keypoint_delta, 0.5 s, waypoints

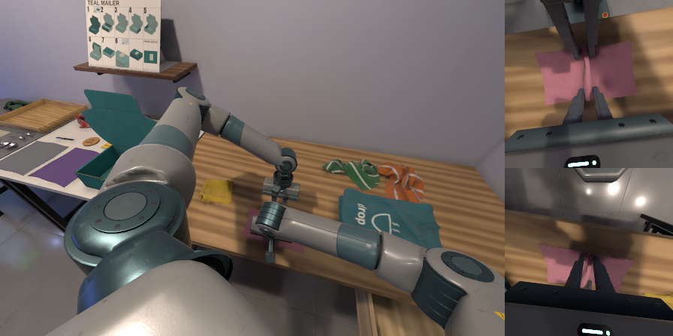R 70 676 361, 8 95 30, -97 0 26, 23. L 97 678 452, -6 98 -20, -97 0 26, 23. Base. Head 52 42. Camera 1494, 0 67 74, 100 0 0

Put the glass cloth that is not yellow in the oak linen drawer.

R503502497487500505514500498 L502501499514500496487500503 B500500500 E500500
